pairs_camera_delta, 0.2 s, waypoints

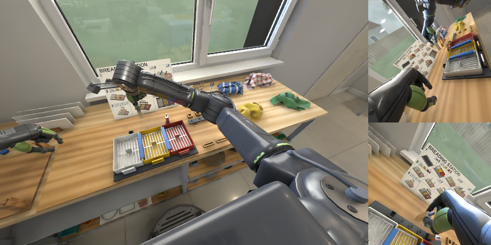R -210 -73 553, 0 65 76, -36 -71 61, 4, tips 15 32 124, 17 58 125, 7 45 63, -10 42 56, -22 42 51. L -474 84 449, 15 49 86, -55 77 -34, 9, tips 15 -30 125, 16 -64 125, 6 -43 74, -10 -40 66, -21 -39 60. Base. Camera 1372, 0 -66 -75

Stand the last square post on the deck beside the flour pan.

R: position x=-45 y=+31 z=+2 rotation rx=-0.1 ry=-0.3 rz=+0.1 grip=-4 thumb thumb_x=+2 thumb_y=+15 thumb_z=-5 index index_x=+2 index_y=-17 index_z=-7 middle middle_x=+0 middle_y=+0 middle_z=+0 ring ring_x=-1 ring_y=+0 ring_z=+0 little little_x=+0 little_y=+0 little_z=+0 | L: position x=+0 y=+0 z=+0 grip=-1 index index_x=+0 index_y=+0 index_z=+0 middle middle_x=+0 middle_y=+0 middle_z=-1 ring ring_x=+0 ring_y=+0 ring_z=+0 little little_x=+0 little_y=+0 little_z=+0 | base forward=+0 left=+0 turn_left=+0.0
